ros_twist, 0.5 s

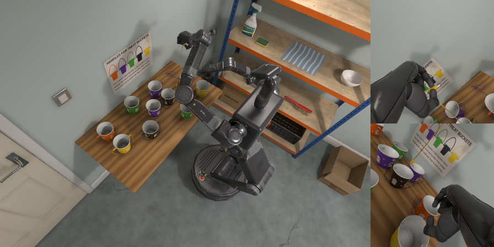R 469 -174 1003, 23 11 -97, 87 41 26, 11, tips 18 28 106, 18 65 108, 7 43 74, -10 40 66, -21 39 60. L 569 -36 1307, 30 -6 -95, -94 16 -31, 0, tips 18 -36 107, 19 -54 108, 7 -45 63, -10 -43 56, -22 -42 51. Base. Camera -73 806 2143, 29 -43 -85, -77 -64 7

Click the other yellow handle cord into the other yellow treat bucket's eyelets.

right_twist: {linear: {x: 0.000, y: 0.000, z: 0.000}, angular: {x: 0.00, y: 0.00, z: 0.00}}
right_gripper: {position: 0.011}
right_thumb: {thumb_x: 0.000, thumb_y: 0.000, thumb_z: 0.000}
right_index: {index_x: 0.000, index_y: 0.000, index_z: 0.000}
right_middle: {middle_x: 0.000, middle_y: 0.000, middle_z: 0.000}
right_ring: {ring_x: 0.000, ring_y: 0.000, ring_z: 0.000}
right_little: {little_x: 0.000, little_y: 0.000, little_z: 0.000}
left_twist: {linear: {x: 0.000, y: 0.000, z: 0.000}, angular: {x: 0.00, y: 0.00, z: 0.00}}
left_gripper: {position: 0.000}
left_thumb: {thumb_x: 0.000, thumb_y: 0.000, thumb_z: 0.000}
left_index: {index_x: 0.000, index_y: 0.000, index_z: 0.000}
left_middle: {middle_x: 0.000, middle_y: 0.000, middle_z: 0.000}
left_ring: {ring_x: 0.000, ring_y: 0.000, ring_z: 0.000}
left_little: {little_x: 0.000, little_y: 0.000, little_z: 0.000}
cmd_vel: {linear: {x: 0.000, y: 0.000}, angular: {z: 0.000}}
